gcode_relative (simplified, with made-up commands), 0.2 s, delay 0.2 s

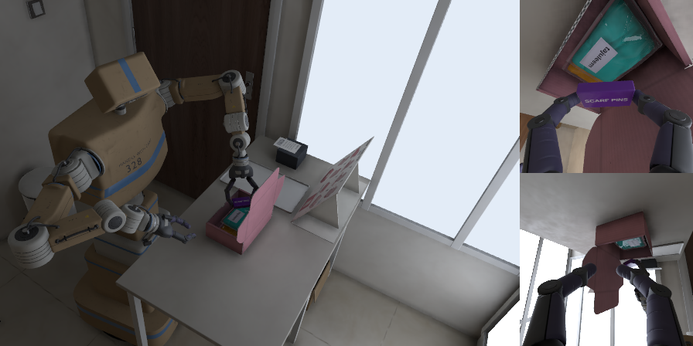R 399 -201 195, 51 60 -62, -76 65 1, 26, tips 0 -21 146, 0 21 146. L 483 64 133, 24 -35 -91, 82 58 0, 65, tips 0 41 146, 0 -41 146. Base. Camera 844 -1014 1297, -20 72 -66, 93 35 10

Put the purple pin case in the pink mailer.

T1 G91 G1 X0.0 Y0.0 Z0.0 A0.0 B0.0 C0.0 S25.7
T2 G91 G1 X0.6 Y0.1 Z-23.2 A0.0 B0.0 C0.0 S49.7
